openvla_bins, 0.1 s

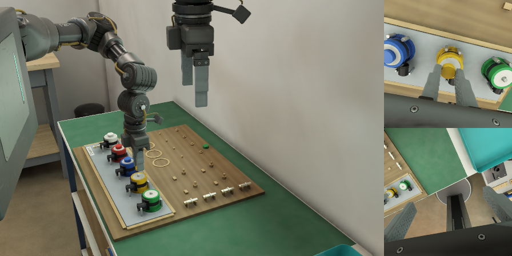R 3 -72 707, 1 91 42, 21 41 -89, 110. L -169 116 1217, 1 91 42, 45 37 -82, 23. Base. Camera 1539, -1 -91 -42

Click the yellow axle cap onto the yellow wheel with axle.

128 128 128 128 128 128 255 127 129 128 128 128 128 1 128 128 128
